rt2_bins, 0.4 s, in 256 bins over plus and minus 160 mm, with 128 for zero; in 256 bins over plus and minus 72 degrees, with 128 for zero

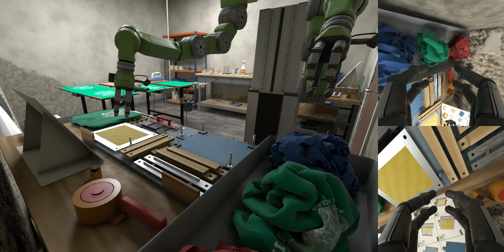R 718 -280 177, 18 -10 -98, 49 87 1, 16, tips 19 -16 147, 18 16 147, -18 16 146, -18 -16 147. L 520 289 302, 64 1 -76, 76 1 64, 49, tips 18 33 146, 18 -32 146, -18 -32 146, -18 33 146. Base. Camera 1051 349 356, -71 -62 -33, -66 75 -1

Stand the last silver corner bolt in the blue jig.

0 129 128 97 128 128 128 223 128 128 128 128 128 128 128 128 128 128 128 128 128 128 98 128 128 128 155 128 128 128 128 128 128 128 128 128 128 128 128 128 128 128
